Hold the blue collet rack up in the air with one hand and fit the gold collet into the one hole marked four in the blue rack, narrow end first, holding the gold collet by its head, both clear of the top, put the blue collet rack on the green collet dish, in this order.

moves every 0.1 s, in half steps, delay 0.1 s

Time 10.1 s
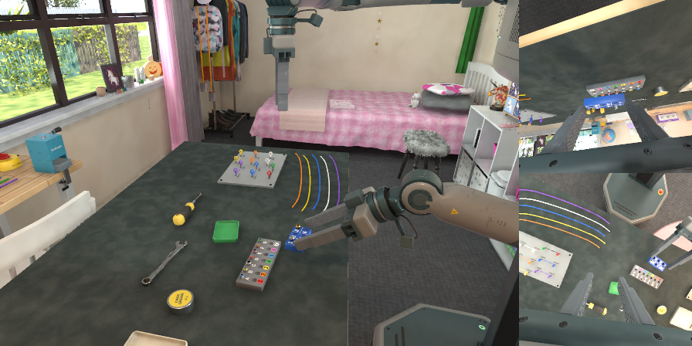C525 R514560471501600500508500400050e564489539 L522615417423556532462500408079e650587360

R485624451499462502488 L440464612500498500500
R486618449499464502500 L447468597
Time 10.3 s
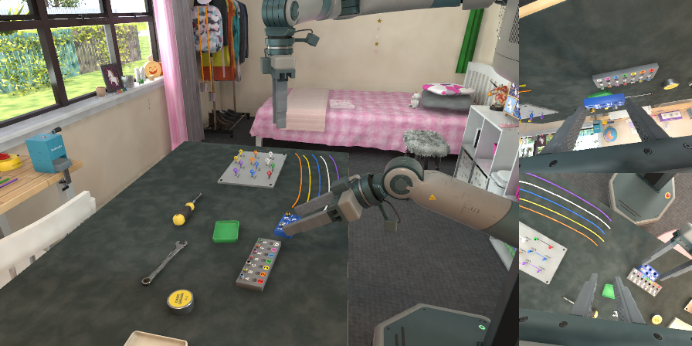C525 R512571467501600500519500402033e563495535 L516612427423556532462500408079e644590370

R485610448499470502496 L457474580
R486596447501478503500 L474482552
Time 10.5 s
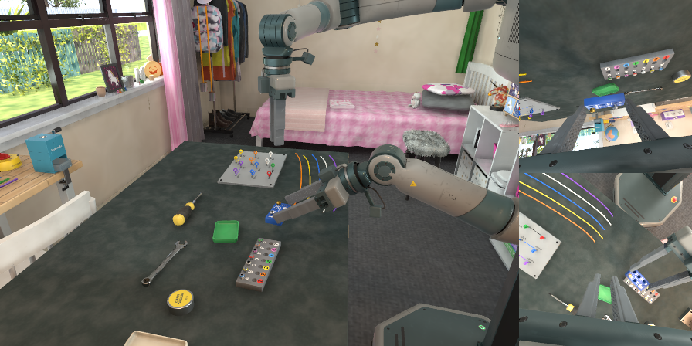C525 R511581463501600500529500404021e562502530 L511609436423556531463500407079e639591380

R485582448501486503500
R485564451501492503500e491536436
